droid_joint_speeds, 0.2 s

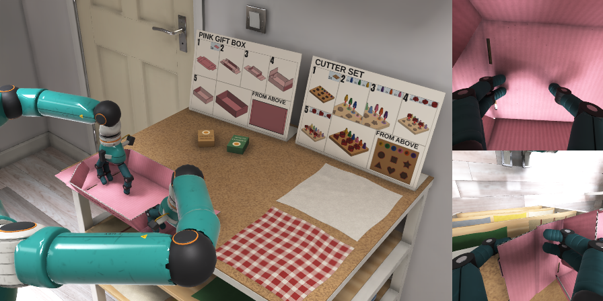R joints 101 91 -73 117 110 -65 -45, 462 -223 19, 0 36 -93, 0 93 36, 44, tips 0 -31 130, 12 30 130, -12 30 131. L joints 113 47 -73 92 -89 91 -19, 533 61 18, 0 1 -100, 1 -100 -1, 69, tips 0 43 144, 12 -43 145, -12 -43 145. Torso joints 344. Base. Camera -197 -973 897, 65 55 -53, 64 -76 0

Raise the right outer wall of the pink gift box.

[0.11, 0.01, 0.10, 0.01, 0.09, -0.15, 0.08, 0.65, 0.000, 0.000, 0.000, 0.000, 0.000, 0.000, 0.000, 0.000, 0.000, 0.00, 0.00, 0.00, 0.00, 0.00, 0.00, 0.00, 0.42, 0.000, 0.000, 0.000, 0.000, 0.000, 0.000, 0.000, 0.000, 0.000, 0.000, 0.000, 0.000, 0.00]
